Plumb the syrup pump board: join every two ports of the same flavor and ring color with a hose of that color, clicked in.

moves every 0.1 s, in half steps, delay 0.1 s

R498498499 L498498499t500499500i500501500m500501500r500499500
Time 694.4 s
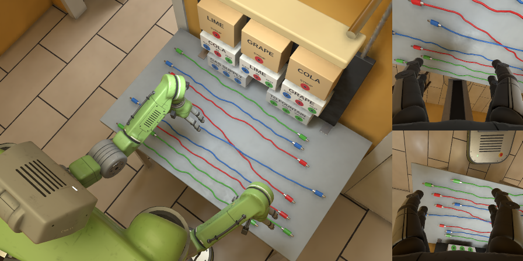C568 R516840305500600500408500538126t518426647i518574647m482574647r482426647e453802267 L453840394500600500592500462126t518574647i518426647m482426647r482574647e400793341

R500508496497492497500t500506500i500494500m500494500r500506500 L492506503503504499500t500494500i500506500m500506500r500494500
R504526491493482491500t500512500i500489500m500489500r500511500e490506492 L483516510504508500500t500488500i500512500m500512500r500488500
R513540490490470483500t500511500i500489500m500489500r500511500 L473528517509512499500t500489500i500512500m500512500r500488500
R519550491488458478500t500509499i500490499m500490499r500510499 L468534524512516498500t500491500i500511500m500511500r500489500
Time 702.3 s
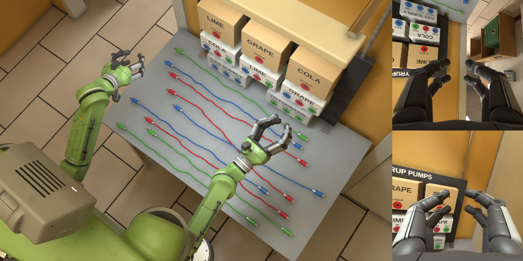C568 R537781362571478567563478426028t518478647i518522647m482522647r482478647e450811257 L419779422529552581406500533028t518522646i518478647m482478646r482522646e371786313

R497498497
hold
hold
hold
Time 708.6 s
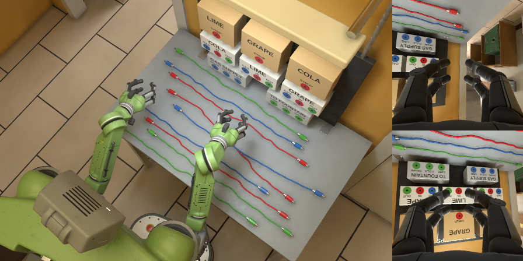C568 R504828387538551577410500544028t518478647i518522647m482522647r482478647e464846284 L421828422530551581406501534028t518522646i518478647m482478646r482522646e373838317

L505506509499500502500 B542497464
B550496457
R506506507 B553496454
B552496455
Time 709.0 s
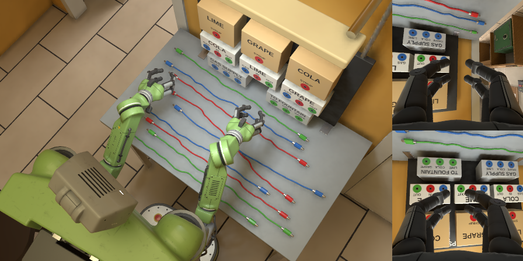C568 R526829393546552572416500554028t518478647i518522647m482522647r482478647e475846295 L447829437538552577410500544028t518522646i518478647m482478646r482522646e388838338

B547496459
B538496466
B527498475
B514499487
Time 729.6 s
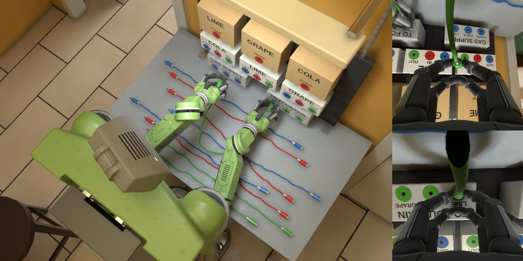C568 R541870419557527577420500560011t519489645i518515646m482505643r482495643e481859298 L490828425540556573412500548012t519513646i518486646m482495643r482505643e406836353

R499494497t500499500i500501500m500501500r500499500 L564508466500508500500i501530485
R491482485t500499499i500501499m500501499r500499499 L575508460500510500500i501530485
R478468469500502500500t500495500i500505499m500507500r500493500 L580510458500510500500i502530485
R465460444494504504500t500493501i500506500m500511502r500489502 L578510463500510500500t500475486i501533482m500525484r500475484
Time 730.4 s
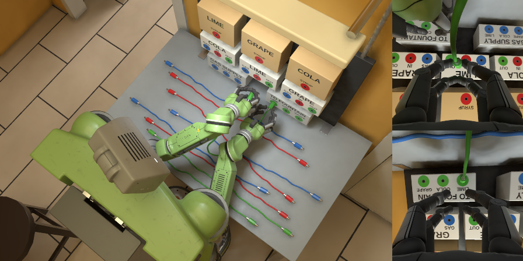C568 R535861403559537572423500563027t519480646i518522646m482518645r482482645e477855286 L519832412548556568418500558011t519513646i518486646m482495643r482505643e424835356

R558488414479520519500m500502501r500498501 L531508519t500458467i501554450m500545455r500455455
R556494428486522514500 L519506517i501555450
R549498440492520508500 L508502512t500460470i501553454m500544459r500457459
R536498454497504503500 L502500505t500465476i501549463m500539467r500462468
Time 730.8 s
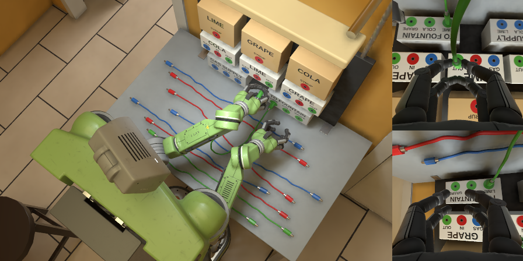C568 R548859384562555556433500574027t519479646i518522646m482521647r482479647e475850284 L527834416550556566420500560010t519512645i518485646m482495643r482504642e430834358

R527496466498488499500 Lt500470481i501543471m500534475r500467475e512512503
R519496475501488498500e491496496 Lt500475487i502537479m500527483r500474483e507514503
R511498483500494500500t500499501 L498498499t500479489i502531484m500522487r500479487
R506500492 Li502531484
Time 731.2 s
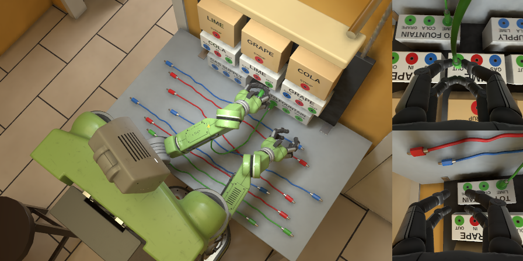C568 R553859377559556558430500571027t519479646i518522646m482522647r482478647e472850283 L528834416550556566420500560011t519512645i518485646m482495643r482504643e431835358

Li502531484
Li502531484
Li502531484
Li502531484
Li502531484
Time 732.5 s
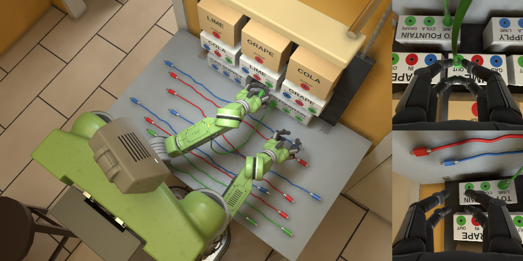C568 R554859376558556559429500571028t519478647i518522646m482522647r482478647e472850283 L529836418551557564422500562011t519513645i518485646m482495643r482505643e431836359

L508516516497510501500i502531483
L508512516497510501500i502531483
L507506514499508502500i502531483
L504502510i502531483
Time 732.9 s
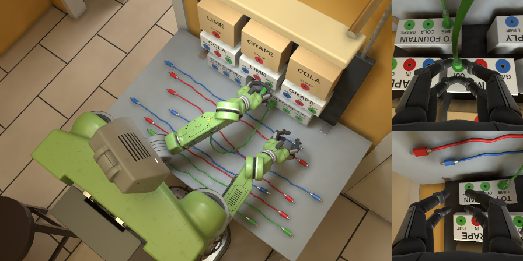C568 R554859376558556559429500571028t519478647i518522646m482522647r482478647e472850283 L531839421555558560426500567011t519513645i518485646m482495643r482505643e431836362

L505498509i502531483
L507498509i502531483
L506498511t500478489i502531483
L506498511i502531483
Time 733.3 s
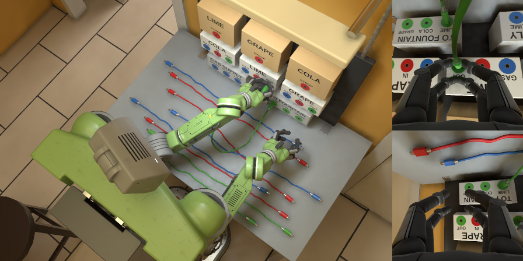C568 R554859376558556559429500571028t519478647i518522646m482522647r482478647e472850283 L533839424555559559427500568011t519513645i518485646m482495643r482505643e433836363

L506498511t499474486i502537478m500528482r500472482
Lt499470482i502542472m500533476r500467476
Lt499466478i502547466m500537470r500463470
Lt500463474i501550459m500541464r500459464
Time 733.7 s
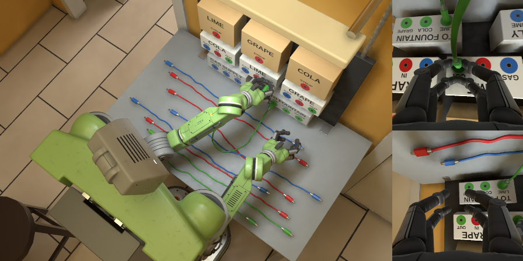C568 R554859376558556559429500571028t519478647i518522646m482522647r482478647e472850283 L533839424555559559427500568011t518512645i518485646m482495643r482505643e433835363

Lt500460470i501553453m500544458r500456458
L503500508504498495500t500459468i501555450m500545455r500455456
L503500508508498490500i501555449
L501498507514500486500i501555449r500456456
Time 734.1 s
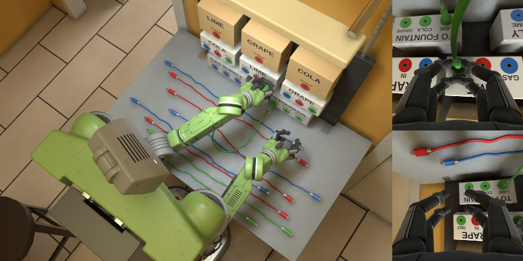C568 R554859376558556559429500571028t519478647i518522646m482522647r482478647e472850283 L533839424556557560427500568010t518511645i518485646m482495642r482504642e432837362

L501496507518500482500
L500496504522500479500
L497494501523500477500
L497494501523500477500t499461470i501555449
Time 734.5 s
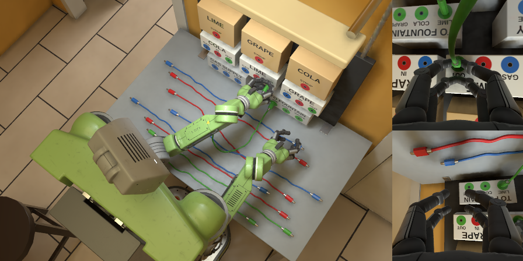C568 R554859376558556559429500571028t519478647i518522646m482522647r482478647e472850283 L533839424561544566427500568010t519511644i518485646m482495642r482504642e428841360

L497496501522498479500
L499494502518498482500i501555449
L502498505t500461471i501556448
hold
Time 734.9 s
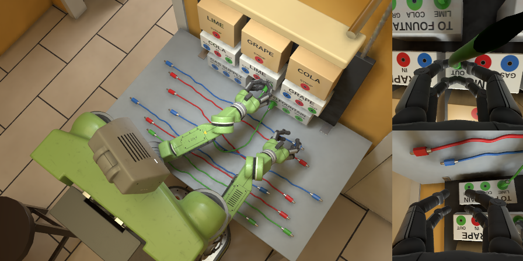C568 R554859376558556559429500571028t519478647i518522646m482522647r482478647e472850283 L532839424565527571426500568010t518511644i518485646m482495642r482504642e422847358

hold
hold
L503494508497502501500
L503494508493502506500
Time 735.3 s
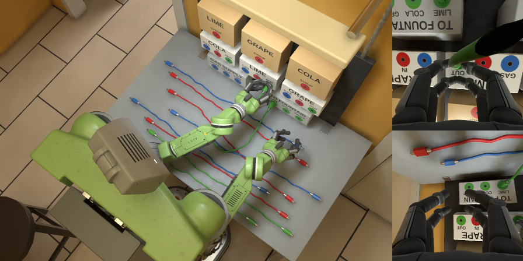C568 R554859376558556559429500571028t519478647i518522646m482522647r482478647e472850283 L532839424566526571427500568010t518511644i518485646m482495642r482504642e422847358

L507492514496502505500
L510494522500502500500
L513494527501502498500
L513500525501502498500
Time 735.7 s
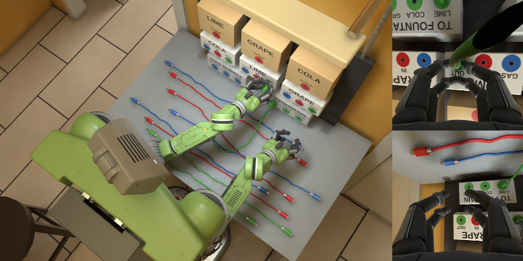C568 R554859376558556559429500571028t519478647i518522646m482522647r482478647e472850283 L533839426566530569428500569010t518510644i518484646m482495642r482504642e424846359

L514498523
L513498521
L510500513
L506500507500498500500
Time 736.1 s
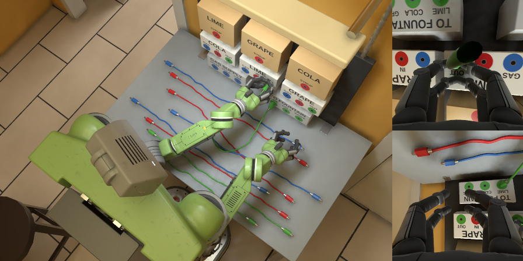C568 R553858376559556559429500571028t519478647i518522646m482522647r482478647e472850283 L533838426567530568429500570010t518510643i518484646m482495642r482504642e424846359

L504500506
L506500507501498498500
L506500507
hold
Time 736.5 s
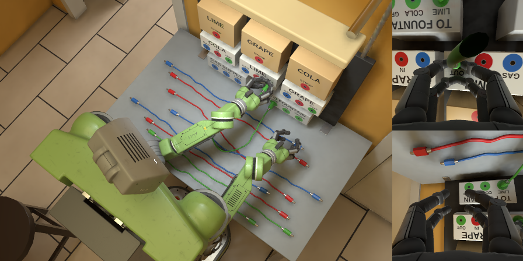C568 R554859376558556559429500571028t519478647i518522646m482522647r482478647e472850283 L533838426566530569428500569010t518510643i518484646m482495642r482504642e424846359

L506500507
L504502502501498498500
L500502494501496498500
L499502491
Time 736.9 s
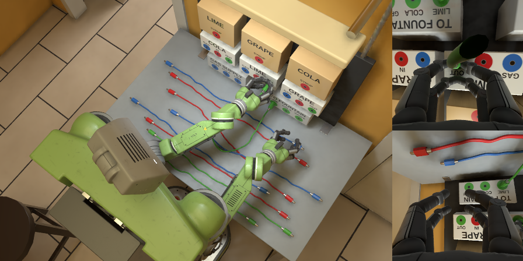C568 R554859376558556559429500571028t519478647i518522646m482522647r482478647e472850283 L533839425566530569427500569010t518510643i518484646m482495642r482504642e423846359

L499502493
L499500493
hold
hold
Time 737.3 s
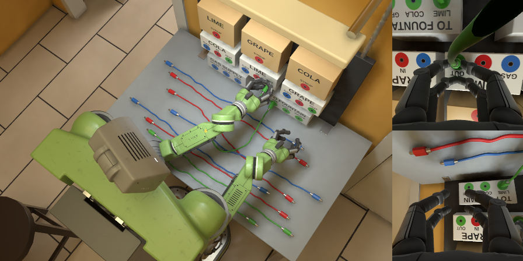C568 R554859377558556559429500571028t519478647i518522646m482522647r482478647e472850283 L533839425565529570427500568010t518510643i518484646m482495642r482504642e423846358

hold
L507498505
L510496513
L508496512
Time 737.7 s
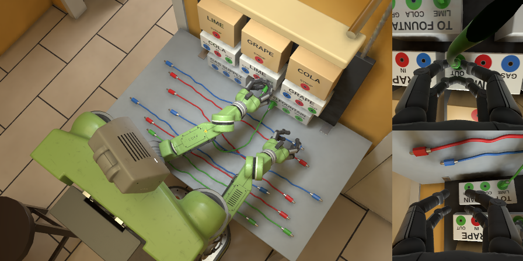C568 R554859377558556559429500571028t519478647i518522646m482522647r482478647e472850283 L533839425565530570427500568010t518510643i518484646m482495642r482504642e424846359

hold
hold
hold
L503502503507502494500
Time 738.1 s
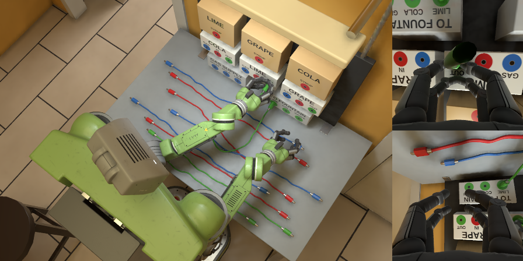C568 R554859376558556559429500571028t519478647i518522646m482522647r482478647e472850283 L533838426565530570427500568010t518510643i518484646m482495642r482504642e424846359

L501502503512504488500
L507502509511504489500
R500500500 L511498520
L517500527502502496500
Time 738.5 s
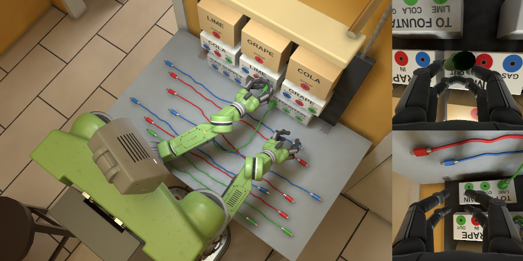C568 R554858376558556559429500571028t519478647i518522646m482522647r482478647e472850283 L533839426568523570428500570010t518509643i518483646m482495642r482504642e422848358

L520500530501502498500
L521498528
L521496528t500465475m500545456r500456457
L520496530502504496500
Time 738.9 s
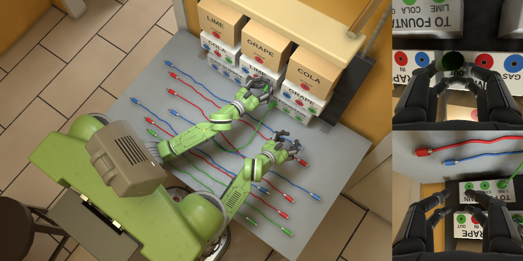C568 R553858375559556559429500571028t519478647i518522646m482522647r482478647e472850283 L533839426569524568430500571010t518507641i518482646m482495642r482504642e422847359

L520498530502506496500
L521498528502496496500
L522498524501484498500
L518498518501488498500
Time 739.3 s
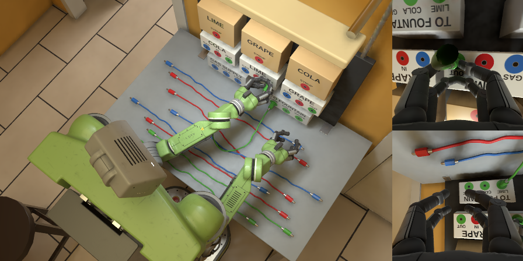C568 R553858375559556559429500571028t519478647i518522646m482522647r482478647e472850283 L533839426569523568430500571010t518507641i518481646m482495642r482504642e423847359

L514498514502500496500
L512498514
hold
hold
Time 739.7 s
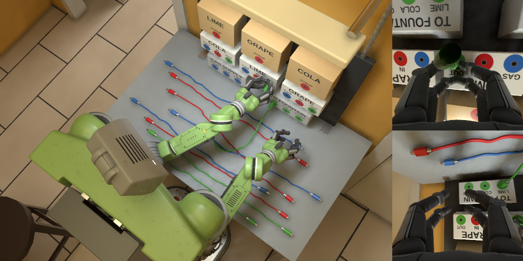C568 R554858376558556559429500571028t519478647i518522646m482522647r482478647e472850283 L533839426569523569429500571010t518507641i518481646m482495642r482504642e422848359

L506498507501500498500
L500498500500500500500t500472482i500550465m500538470r500463470
L500498500t500490495i500521492m500515492r500485492
L500498500t500500499i500500501m500501500r500499500
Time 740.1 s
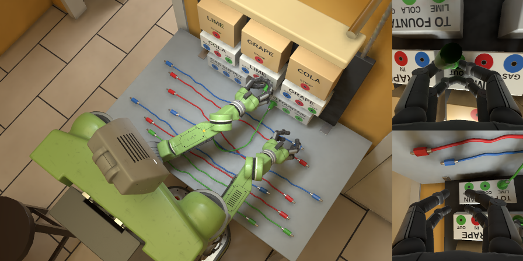C568 R554859376558556559429500571028t519478647i518522646m482522647r482478647e472850283 L533839426569523569429500571010t518507642i518482646m482495642r482504642e421848358

Lt500501500i500499500m500499500r500501500
Li500499499
Li500500499
Lt500499499
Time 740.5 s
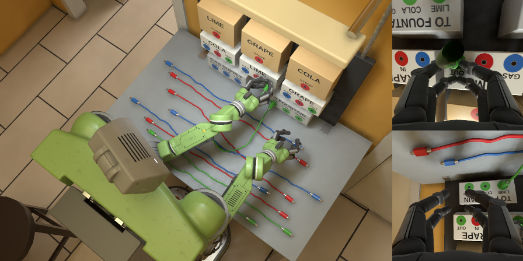C568 R554859376558556559429500571028t519478647i518522646m482522647r482478647e472850283 L533839426569523569429500571015t518510643i518479646m482492643r482506642e421848358

L499498497497498503500
L496498494490496509500
L496498490486492514500
L495496487482490516500t500498499i500501500
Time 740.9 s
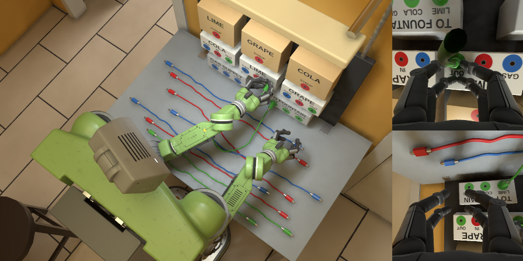C568 R554859377558556559429500571028t519478647i518522646m482522647r482478647e472850283 L533839425565531569427500568016t518511642i518479646m482492643r482506643e423846358

L494496484480490518500
L494496484480492518500
L495498485480492516500t500497498
L496496488483492515500i500501500
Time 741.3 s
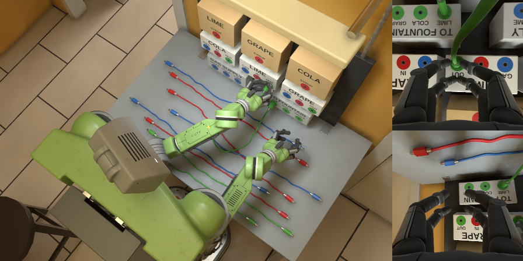C568 R554859376558556559429500571028t519478647i518522646m482522647r482478647e472850283 L532839422556548568423500563014t518510642i518480646m482492643r482506643e429840359

L497498492486494512500t500497499i500502500
L496498494488496508500t500498499
L495500496491496507500
L495498496
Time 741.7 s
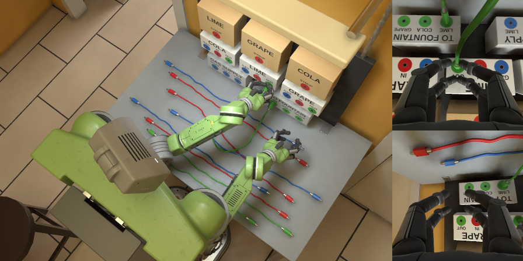C568 R554859376558556559429500571028t519478647i518522646m482522647r482478647e472850283 L531840421549558565420500560011t518509641i518481646m482492643r482506643e433836360

L497498497497498501500
L499498497t500499500
Lt500503502m500494501r500507501
Lt500504503r500507502
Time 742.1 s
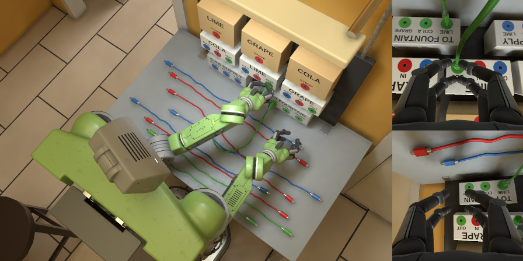C568 R554859376558556559429500571028t519478647i518522646m482522647r482478647e472850283 L531839421549559565420500560012t518509641i518482646m482492644r482507643e434836360

Lt500504503
Lt500503502m500496501r500504501
Lt500504502m500496501r500504501
Lt500504502m500496502r500504502
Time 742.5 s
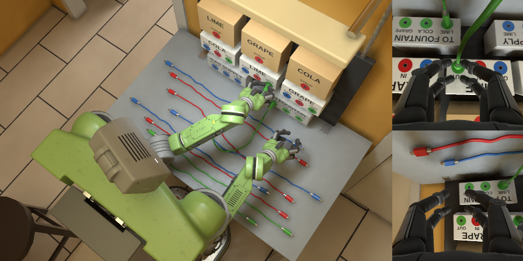C568 R554859376558556559429500571028t519478647i518522646m482522647r482478647e472850283 L531839421549559565420500560017t518514645i518482646m482485645r482514645e434836360

L496498500t500504502r500504502
Lm500498501
hold
Lt500501500
hold
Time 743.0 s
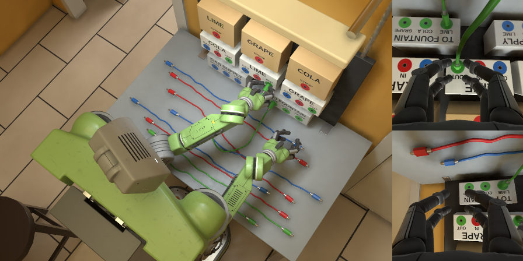C568 R554859376558556559429500571028t519478647i518522646m482522647r482478647e472850283 L531839421549559565420500560021t518518646i518482646m482482646r482518647e433836360

hold
L500496500500498500500t500499500i500501500
L504494502500494500500t500498500i500502500m500502500r500497500
L502496501t500495500i500505500m500504500r500495500
Lm500504500r500495500
Lt500495500i500505500m500504500r500495500
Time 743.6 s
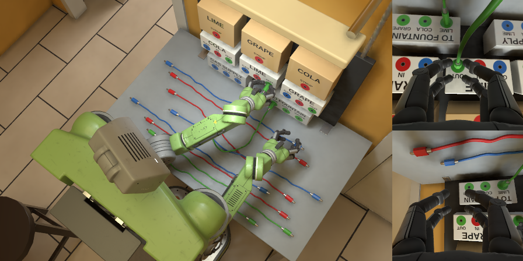C568 R554859376558556559429500571028t519478647i518522646m482522647r482478647e472850283 L531839421547559566418500558015t518515646i518485646m482484646r482515647e435835361

Lt500495500i500505500m500504500r500495500
Lt500495500i500505500m500504500r500495500
Lt500501500i500505500m500505500r500495500
Lt500501500i500500499m500505500r500495500
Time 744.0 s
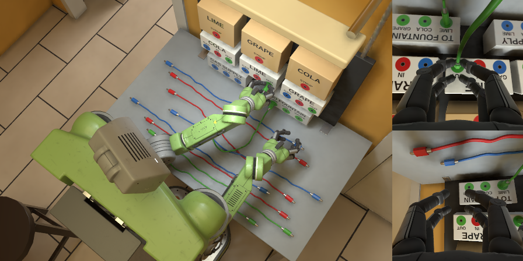C568 R554859376558556559429500571028t519478647i518522646m482522647r482478647e472850283 L531839421547559566418500558007t518511647i518489647m482488646r482510647e435835361

Li500500499m500505500r500495500
Lm500505500
Lt500482491i500525487m500523487r500476486
Lt500466478i500545466m500542465r500457463
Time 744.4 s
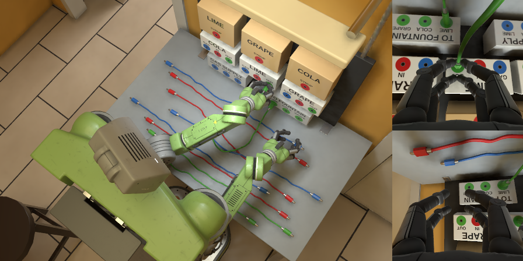C568 R554859376558556559429500571028t519478647i518522646m482522647r482478647e472850283 L531839421547559566418500558007t518512647i518489646m482493647r482506647e435835361

Lt500457465i500554445m500551443r500448441
Lm500550445r500449443
Li500553446m500550447
hold
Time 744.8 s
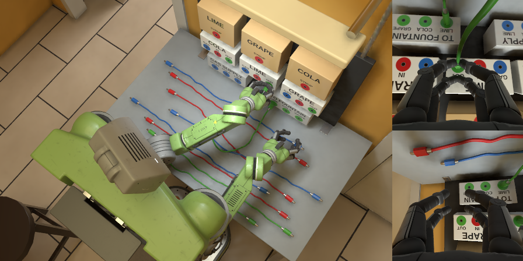C568 R554859376558556559429500571028t519478647i518522646m482522647r482478647e472850283 L531839421547559566418500558002t518509645i518491645m482496645r482504646e435835361

hold
L500498506500502500500
L502498512500506500500
L501498513
hold
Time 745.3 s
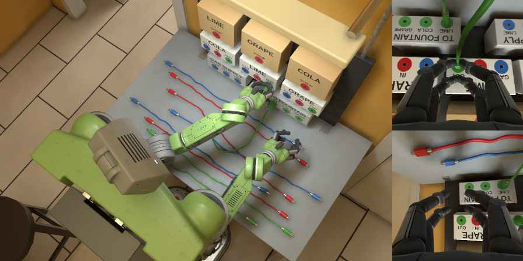C568 R554859376558556559429500571028t519478647i518522646m482522647r482478647e472850283 L531839421549559564420500560002t518509645i518491645m482496645r482504646e435835361

hold
L505500519503504499500
L508500527503508499500
L509502530501508498500
